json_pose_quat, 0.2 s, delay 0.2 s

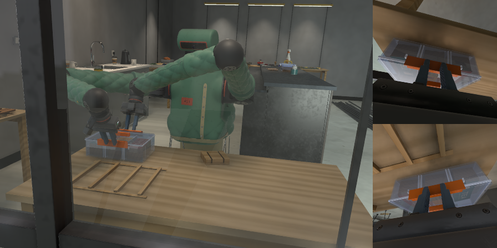R 700 -236 885, -48 0 -88, 0 -100 0, 25. L 496 -236 885, 48 0 -88, 0 100 0, 24. Base. Camera 1797 308 1271, -95 -20 -25, -22 97 4
{"right": {"position": [0.700, -0.236, 0.885], "rotation": [0.000, -0.969, 0.000, 0.249], "gripper": 0.025}, "left": {"position": [0.496, -0.236, 0.885], "rotation": [0.250, 0.000, 0.968, 0.000], "gripper": 0.024}, "base": [0.000, 0.000, 0.000]}

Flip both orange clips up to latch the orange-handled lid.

{"right": {"position": [0.716, -0.235, 0.930], "rotation": [-0.003, -0.973, 0.000, 0.232], "gripper": 0.065}, "left": {"position": [0.483, -0.236, 0.931], "rotation": [0.229, -0.002, 0.973, -0.002], "gripper": 0.064}}
